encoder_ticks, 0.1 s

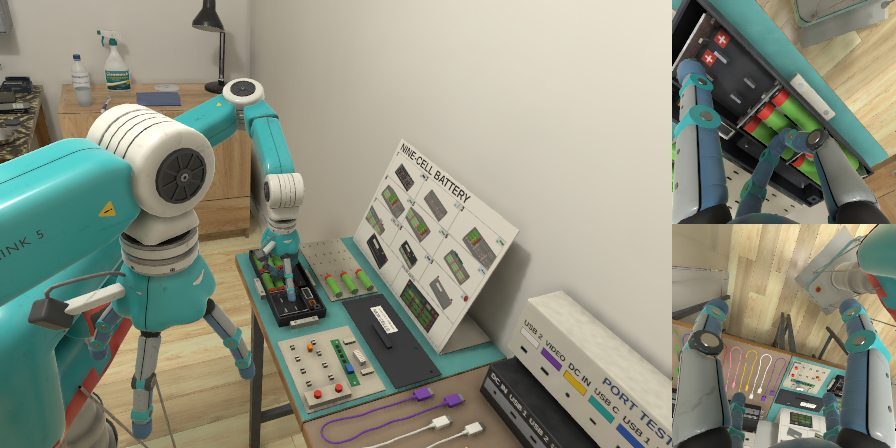R joints 151 75 -105 105 138 -100 -33, 345 -238 330, 0 0 -100, 0 100 0, 126, tips 0 -73 123, 72 0 123, 0 72 123, -72 0 123. L joints 102 79 -95 128 -81 73 -86, 377 273 39, 0 0 -100, -89 -45 0, 0, tips 0 3 122, 89 0 115, 0 -5 122, -87 0 116. Torso joints 305. Base. Camera 484 -544 699, 1 85 -53, 99 6 11
3766,2902,859,3248,3623,916,1667,126,0,-73,123,72,0,123,0,72,123,-72,0,123,3204,2948,966,3508,1131,2876,1066,0,0,3,122,89,0,115,0,-5,122,-87,0,116,305,0,0,2048

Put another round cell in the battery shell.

3765,2902,859,3248,3623,916,1667,126,0,-73,123,72,0,123,0,72,123,-72,0,123,3212,2947,972,3494,1146,2886,1053,0,0,-4,117,93,0,112,0,8,113,-89,0,115,305,0,0,2048
